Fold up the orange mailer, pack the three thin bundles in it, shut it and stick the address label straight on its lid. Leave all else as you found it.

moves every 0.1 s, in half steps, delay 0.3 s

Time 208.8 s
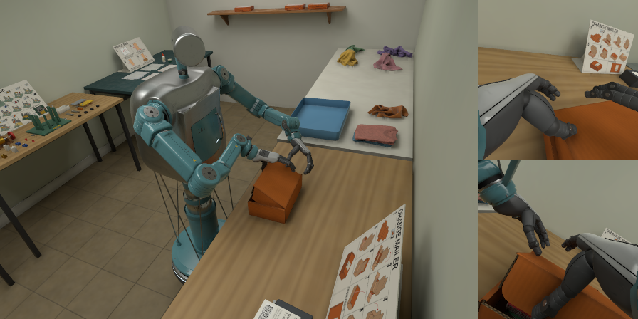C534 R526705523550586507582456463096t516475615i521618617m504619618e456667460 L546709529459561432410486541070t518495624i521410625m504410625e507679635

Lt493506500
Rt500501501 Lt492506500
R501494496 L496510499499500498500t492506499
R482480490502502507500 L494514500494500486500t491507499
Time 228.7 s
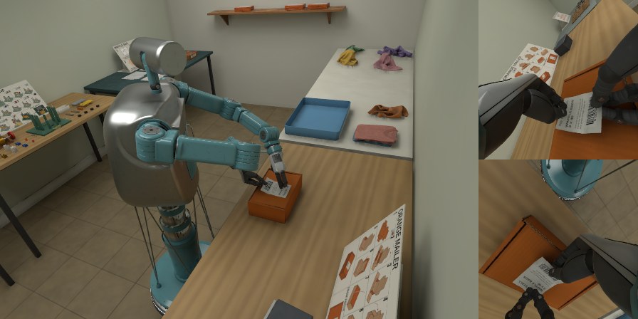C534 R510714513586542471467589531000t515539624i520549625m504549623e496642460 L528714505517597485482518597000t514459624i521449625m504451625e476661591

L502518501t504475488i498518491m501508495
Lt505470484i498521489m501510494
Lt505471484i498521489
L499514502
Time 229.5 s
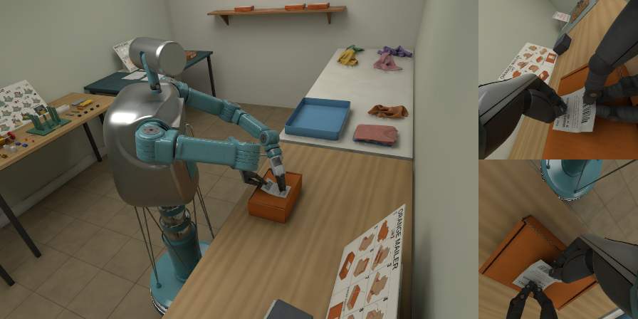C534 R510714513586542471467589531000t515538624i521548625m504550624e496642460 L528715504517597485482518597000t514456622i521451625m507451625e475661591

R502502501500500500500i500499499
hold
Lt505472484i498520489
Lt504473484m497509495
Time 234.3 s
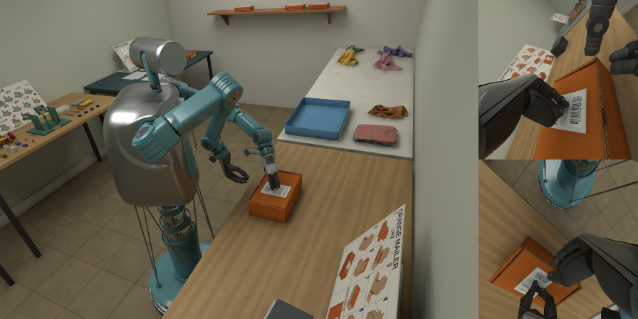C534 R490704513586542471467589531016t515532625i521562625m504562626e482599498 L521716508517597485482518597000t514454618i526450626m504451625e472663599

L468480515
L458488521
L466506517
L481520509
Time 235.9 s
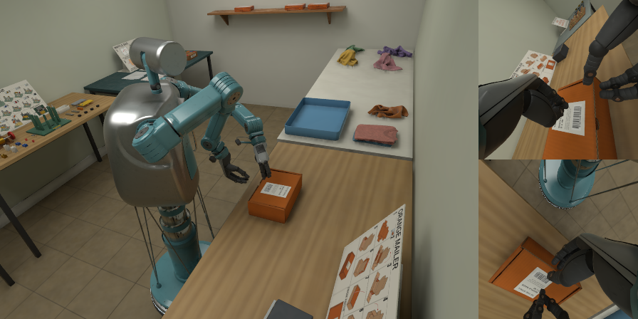C534 R490705513586542471467589531016t515532625i521562625m504562626e482599498 L512701513517598486482517597000t514454618i525450626m504452624e472657608

hold
Rt500499499i500501500m500501499 L504474528t495502501
Rt500493499i500507500m500507499 L506452554t495506501i501496501m500495501
R499500502t500488500i500512500m500512500 L505462545t495517502i501485503m500484502
Rt500487500i500513500m500513500 L501488517t495527502i502474503m499472503
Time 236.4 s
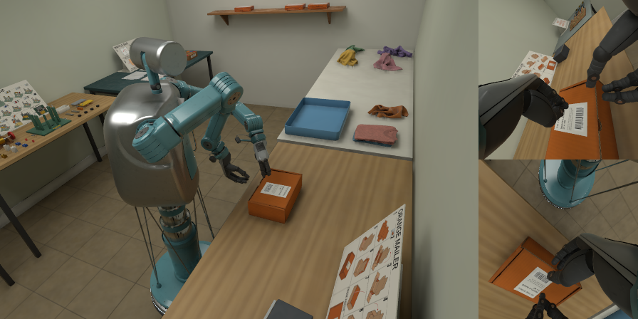C534 R490705513586542471467589531016t515532625i521562625m504562626e483599498 L512701513517598486482517597000t514454618i525450626m504452624e471656610

Lt498526503i500476502m500481500
Lt501517502i500482500m501486499
Lt502508502i499491498m501495499
Lt503502502i498494497
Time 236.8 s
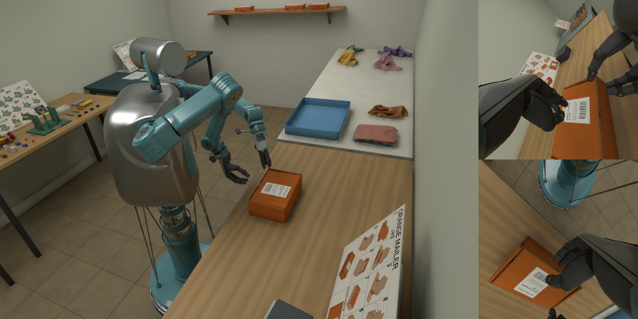C534 R490705513586542471467589531039t515520624i521574625m504574625e482599498 L513694520517597485482518597022t509472620i526437629m503432627e470653615

Li497497498
Lt502499501i498498499
R502490499 L505494510
R510462495e517480459 L519478541t502500501i499500499
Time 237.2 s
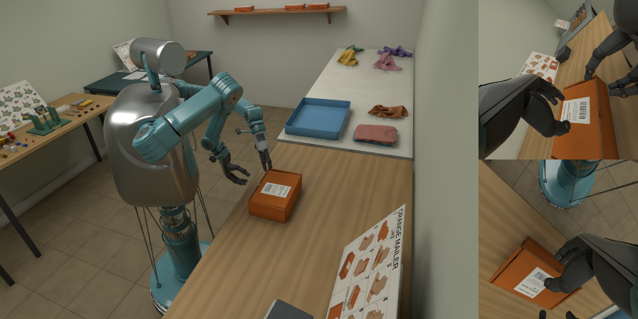C534 R490705513586542471467589531044t515517624i521576625m504576625e482599498 L513694520517597486482517597045t512484623i524424627m504424625e470653615

R517434493e529472427 L532460573
R522424490e528468415 L539454585t501500501
R524422491e521472417 L540454588
R522422490e517478417 L541454586t501499501
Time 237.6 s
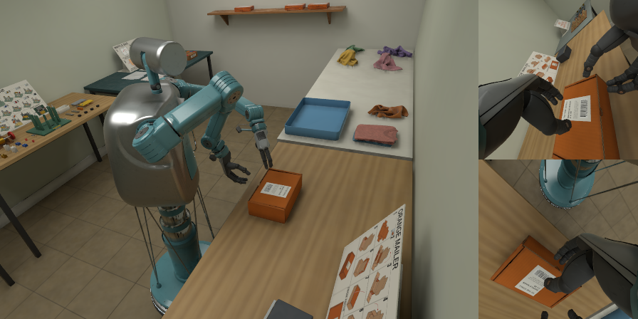C534 R492699512586542471467589531044t515517624i521576625m504576625e486596490 L516691526517597486482517597045t514483623i522423626m504424625e468650620

R519430491e514488427 L535458576
R512460495 L518476543t501500500
L506492514
R500498500
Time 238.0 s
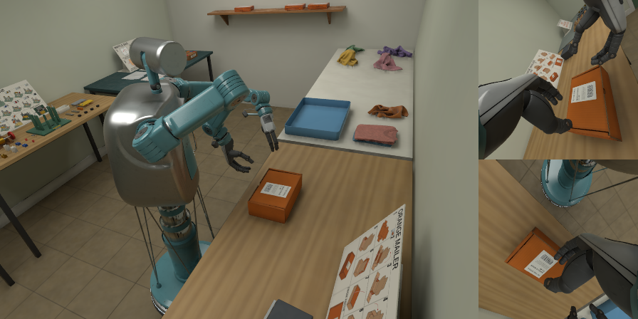C534 R496683510586542471467589531044t515517624i521576625m504576625e489591472 L524681544517597485482518597044t514483624i521423626m504424625e465644627

hold
R500500500
hold
hold
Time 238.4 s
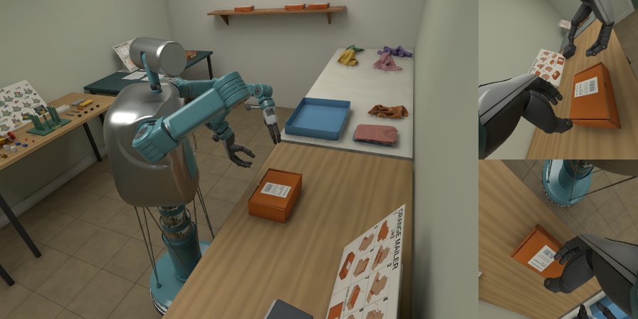C534 R497679510586542471467589531044t515517624i521576625m504576625e490590471 L526679548517597485482518597044t515483624i521423626m504424625e465643627

hold
hold
hold
hold
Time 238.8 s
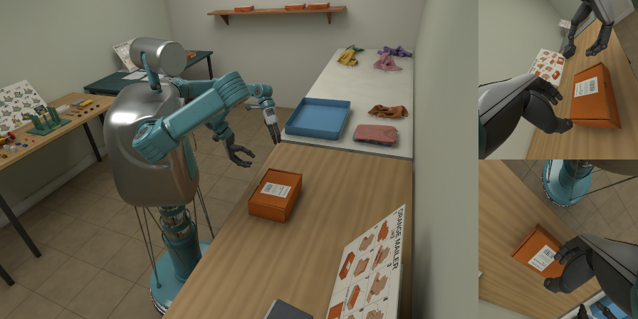C534 R497680510586542471467589531044t515517624i521576625m504576625e490590471 L526679548517598486482517597044t515483624i521423626m504424625e465643627

hold
hold
hold
hold
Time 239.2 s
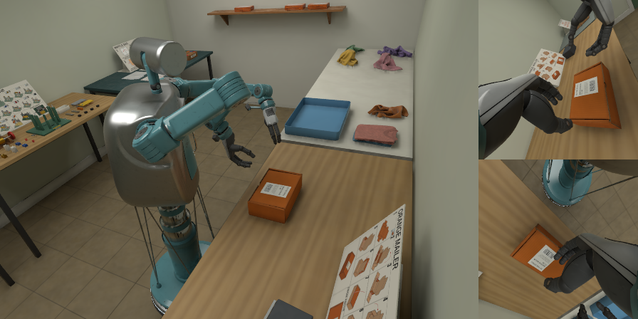C534 R497680510586542471467589531044t515517624i521576625m504576625e490590471 L526679548517598486482517597044t515483624i521423626m504424625e465643627

done
